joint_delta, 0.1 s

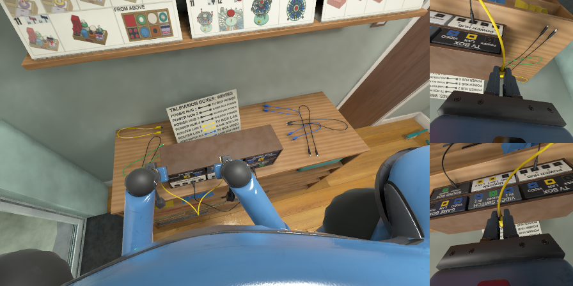R joints -32 -16 142 -14 -99 23, 375 -93 232, 50 3 -87, -6 100 0, 13. L joints -17 -16 143 -10 -100 16, 387 162 230, 47 3 -88, -6 100 0, 13. Torso joints 742. Base. Camera 99 -10 873, 52 -9 -85, -17 -99 0

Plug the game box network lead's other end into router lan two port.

R501500500501501499487 L499501500499499501487 B493460495
